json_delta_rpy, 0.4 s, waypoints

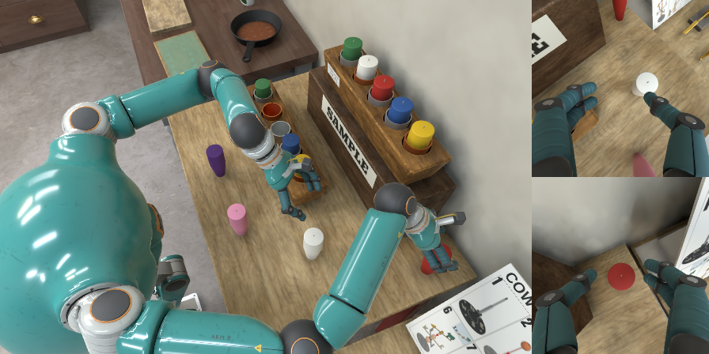R 754 -280 139, 57 -25 -79, -39 -92 1, 66, tips 0 -42 146, 12 41 146, -12 41 147. L 516 -80 166, 42 -37 -83, -68 -74 -1, 66, tips 0 42 146, 12 -41 146, -12 -41 147. Base. Camera 317 -478 934, 14 54 -83, 94 -34 -5

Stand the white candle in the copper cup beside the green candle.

{"right": {"position": {"x": -0.1, "y": 0.1, "z": 0.1}, "grip": 0.53, "thumb": {"thumb_x": 0.0, "thumb_y": -0.7, "thumb_z": -0.2}, "index": {"index_x": 0.0, "index_y": 0.4, "index_z": -0.2}, "middle": {"middle_x": 0.0, "middle_y": 0.8, "middle_z": -0.2}}, "left": {"position": {"x": -12.4, "y": -65.0, "z": -27.6}, "rotation": {"roll": -0.4, "pitch": -0.4, "yaw": 0.1}, "grip": 0.53, "thumb": {"thumb_x": 0.0, "thumb_y": -0.2, "thumb_z": 0.0}, "index": {"index_x": 0.0, "index_y": -0.3, "index_z": 0.0}, "middle": {"middle_x": 0.0, "middle_y": -0.4, "middle_z": 0.0}}}
